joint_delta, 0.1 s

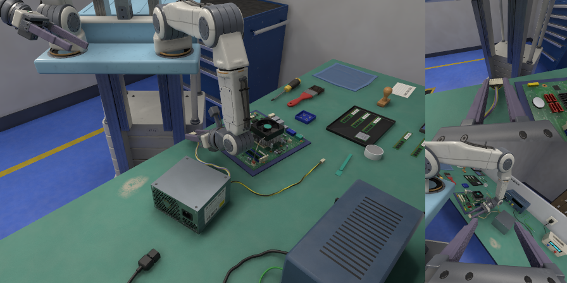R joints 14 -2 144 71 72 22, 548 -28 1214, 18 88 -44, 95 -4 30, 80. L joints 29 72 95 9 78 2, 482 254 889, -71 -56 -43, -62 79 -1, 29. Torso joints 797. Camera 1315 335 1491, -80 -2 -60, -2 100 -1

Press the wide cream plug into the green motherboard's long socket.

L489467521478470448471
